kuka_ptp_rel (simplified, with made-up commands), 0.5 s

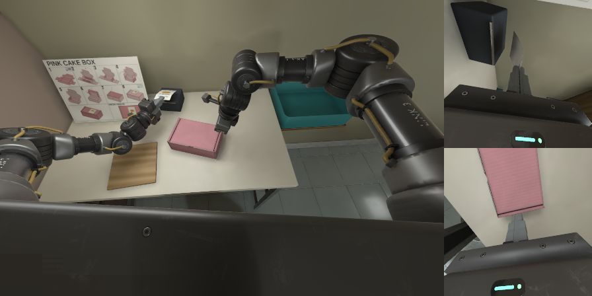R joints 88 6 -100 95 -65 -10 98, 506 35 162, 13 26 -96, 98 -19 8, 0. L joints 56 48 -107 83 45 -15 -16, 684 323 142, 95 -29 -9, 9 -2 100, 0. Torso joints 827. Base. Head 3 60. Camera 117 4 686, 50 2 -87, 5 -100 0

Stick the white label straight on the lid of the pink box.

R: PTP_REL {A1 -0.15, A2 -0.02, A3 -0.09, A4 -0.15, A5 0.12, A6 -0.08, A7 -0.16}
L: PTP_REL {A1 -5.63, A2 -0.67, A3 -1.94, A4 13.91, A5 10.88, A6 -3.33, A7 -15.39}
SET_torso({t1 1.4})
